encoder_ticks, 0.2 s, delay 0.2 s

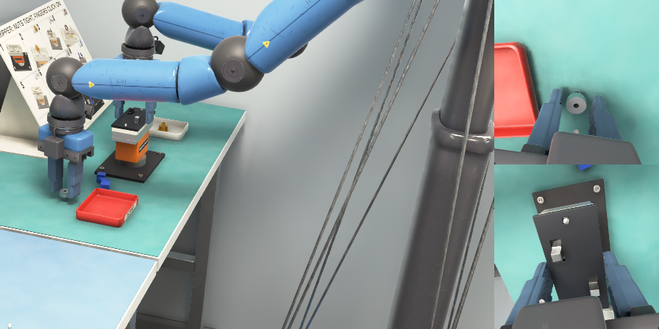R joints -24 29 74 0 -103 -65, 559 0 980, 0 0 -100, 100 -1 0, 58. L joints 0 34 49 0 -83 75, 623 217 888, 0 0 -100, 97 -26 0, 32. Torso joints 805. Base. Camera 120 1462 1541, 11 -91 -39, -98 -17 12
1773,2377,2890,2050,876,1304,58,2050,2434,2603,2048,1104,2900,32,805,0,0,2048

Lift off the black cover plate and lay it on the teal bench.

1784,2355,3003,2050,786,1293,48,2043,2414,2696,2047,1032,2821,32,805,0,0,2048
